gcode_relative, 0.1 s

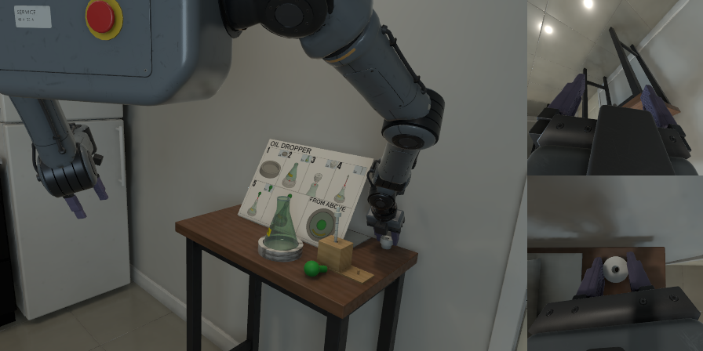R 654 -465 891, 55 -20 -81, -34 -94 0, 38. L 453 405 949, 24 -27 -93, 97 -2 25, 94. Base. Camera -491 -341 1343, 94 22 -25, 24 -97 5

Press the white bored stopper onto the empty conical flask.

T1 G91 G1 X0.0 Y-0.1 Z14.0 A0.0 B0.0 C0.5 S25.6
